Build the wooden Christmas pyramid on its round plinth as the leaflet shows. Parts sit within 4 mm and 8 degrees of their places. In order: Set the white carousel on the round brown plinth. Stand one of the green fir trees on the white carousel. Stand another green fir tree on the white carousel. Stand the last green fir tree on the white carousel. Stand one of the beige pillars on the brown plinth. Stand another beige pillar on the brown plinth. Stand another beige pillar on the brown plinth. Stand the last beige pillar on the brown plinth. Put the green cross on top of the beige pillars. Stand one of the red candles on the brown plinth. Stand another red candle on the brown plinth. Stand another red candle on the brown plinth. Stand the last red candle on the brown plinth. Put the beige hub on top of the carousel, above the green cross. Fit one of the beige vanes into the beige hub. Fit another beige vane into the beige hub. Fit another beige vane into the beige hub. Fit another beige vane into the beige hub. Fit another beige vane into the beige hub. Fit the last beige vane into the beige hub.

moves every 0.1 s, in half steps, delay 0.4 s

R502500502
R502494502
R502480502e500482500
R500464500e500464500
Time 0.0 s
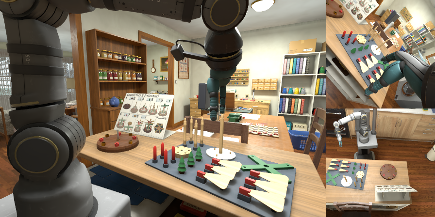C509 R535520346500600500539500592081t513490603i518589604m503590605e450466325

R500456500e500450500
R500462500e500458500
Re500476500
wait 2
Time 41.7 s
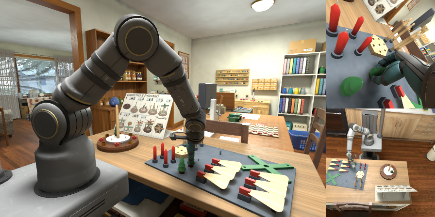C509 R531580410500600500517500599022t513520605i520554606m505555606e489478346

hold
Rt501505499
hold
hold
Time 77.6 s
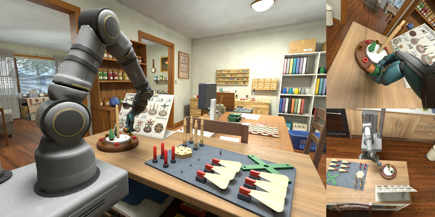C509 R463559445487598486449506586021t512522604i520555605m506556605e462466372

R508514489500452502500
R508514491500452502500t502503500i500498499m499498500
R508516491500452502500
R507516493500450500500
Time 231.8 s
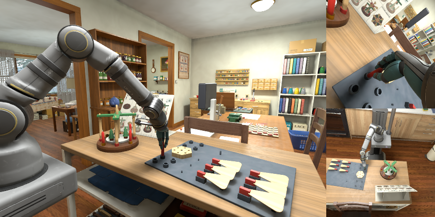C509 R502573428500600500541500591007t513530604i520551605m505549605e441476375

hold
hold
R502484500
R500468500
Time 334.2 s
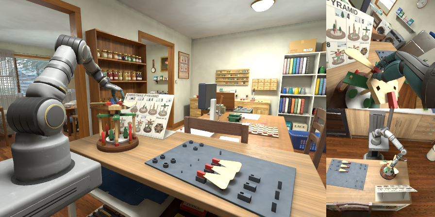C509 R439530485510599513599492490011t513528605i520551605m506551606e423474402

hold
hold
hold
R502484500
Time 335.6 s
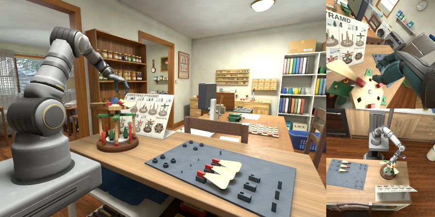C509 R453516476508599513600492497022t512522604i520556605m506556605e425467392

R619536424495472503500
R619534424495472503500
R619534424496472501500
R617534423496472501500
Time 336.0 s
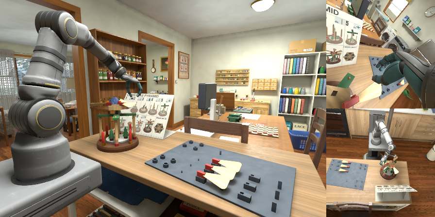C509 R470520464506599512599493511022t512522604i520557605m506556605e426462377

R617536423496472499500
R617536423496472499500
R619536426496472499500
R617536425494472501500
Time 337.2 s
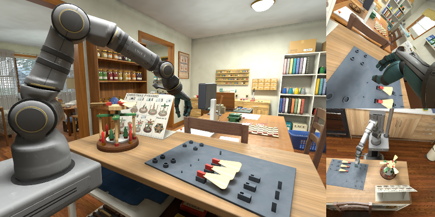C509 R529539425499600505582498558022t512522604i520557605m506556605e446465369

R584594445496476499500
R563604459496482499500
R542606474498488498500
R521588486498492498500
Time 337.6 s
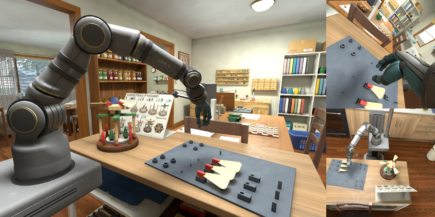C509 R547548413500600502571499570022t512522604i520557605m506556605e463476363

R509564494
R502538498
R502522500
R500512500
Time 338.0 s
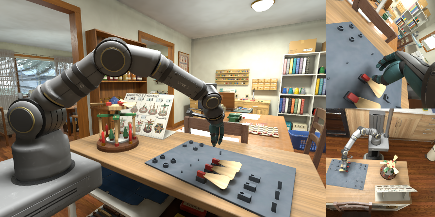C509 R556565407500600501564500576022t512522604i520557605m506556605e474488359

R500506500
hold
hold
R500500502
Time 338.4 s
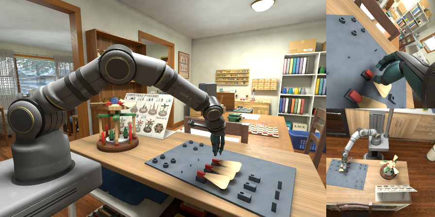C509 R557571406500600500564500577022t512522604i520557605m506556605e476491359

hold
hold
hold
hold
R498498502
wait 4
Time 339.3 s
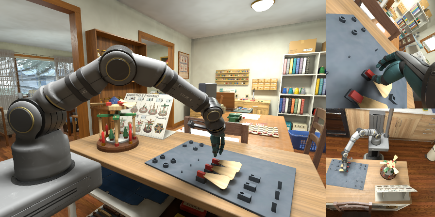C509 R556571407500600500564500577022t512522604i520557605m506556605e476491359

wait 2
R502510502500502500500
R504522503
R504534503
R502538502
R500536500
R500530500
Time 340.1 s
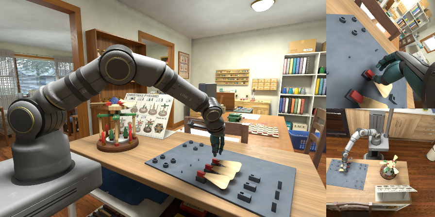C509 R556573407500600500564500577022t512522604i520557605m506556605e476492359

R500518500
hold
hold
hold
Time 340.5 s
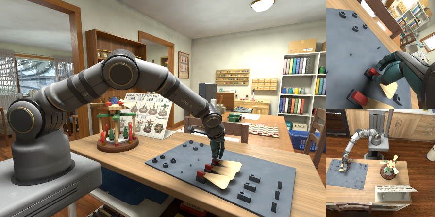C509 R557578407500600500564500577022t512522604i520557605m506556605e478495359

Rt500505500i500495500m499496500
hold
Rt500505500i500495500m500496500
Rt500504500i500494500m500496500
Rt500504500i500494500m500496500
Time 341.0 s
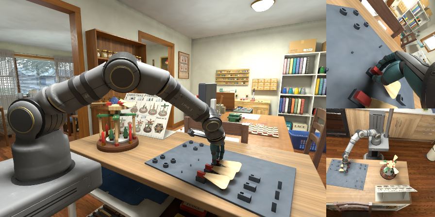C509 R557580407500600500564500577022t512522604i520556605m506556605e478496359

Rt500504500i500494500m500496500
Rt500499500i500499499m500496500
Rt500503499i499497499m500499500
Rt501508498i499495498m500499499
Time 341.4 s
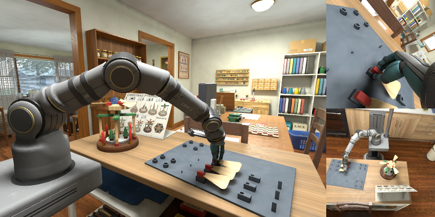C509 R557580407500600500564500577010t512527605i520549606m505551605e478496359

Rt501511497m500498499
Ri499495498m500497498
Ri499494498
hold
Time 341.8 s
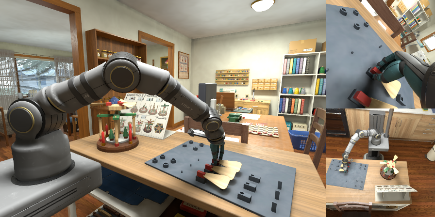C509 R557580407500600500564500577009t512527605i520548606m505549605e478496359

hold
R500484500
R500468500
R498444502500502502500
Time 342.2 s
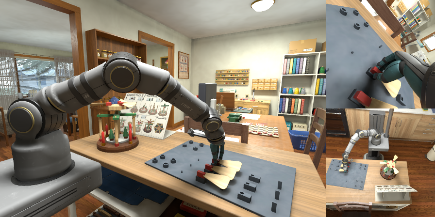C509 R557580407500600500564500577008t512528605i521548606m506549605e478496359

R493426503
R482404509500506500500
R468390516500510500500
R446386526500516500500
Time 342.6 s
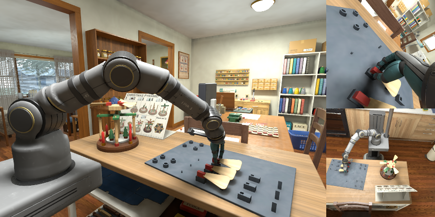C509 R557576407500600500565500576008t512528605i521548606m506549605e477493360

R428394535500520500500
R410410543500524500500
R398424549498526500500
R389438554498528502500
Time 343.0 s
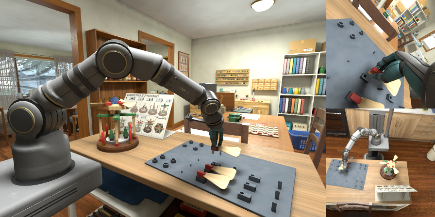C509 R553561408500600500567500574008t512528605i521548606m506549605e469482362

R385446555500528502500
R383452556500528502500
R383454556500528500500t503509498
R383456556500528500500
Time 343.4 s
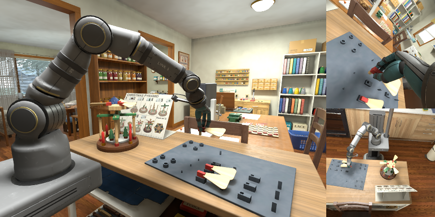C509 R538546416500600500577500564008t512528605i521548606m506549605e452468367

R383456556500528500500
R383456556500528502500
R383456556500530502500
R383456556500530502500
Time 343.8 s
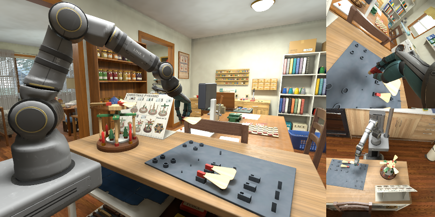C509 R518538425500600499586500550008t512528605i521548606m506549605e434462370

R383456556500530500500
R383456556500528500500
R382456558500528500500
R383456556500528502500
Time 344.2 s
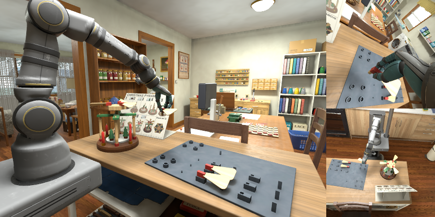C509 R496529436500600499594500533008t513528605i521548606m506549605e425460367

R383456556502528502500
R383458556500528502500
R382460558500528502500
R380468558500526502500
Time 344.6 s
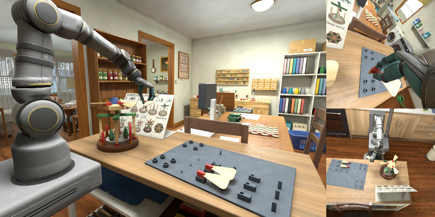C509 R478523445500600499598500519008t513528605i521548606m506549605e422460367

R383480556500524500500
R394506550500518500500
R412532542500512500500
R444544528
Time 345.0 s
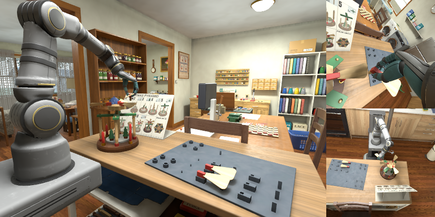C509 R456515456499600499600501501008t513528605i521548606m506549605e423461375

R471544513
R493532503e508504512
R500522500
R504512501
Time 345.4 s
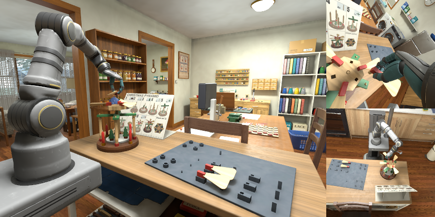C509 R440517463500600499600500493008t513528605i521548606m506549605e424464385

R502508500
hold
hold
hold
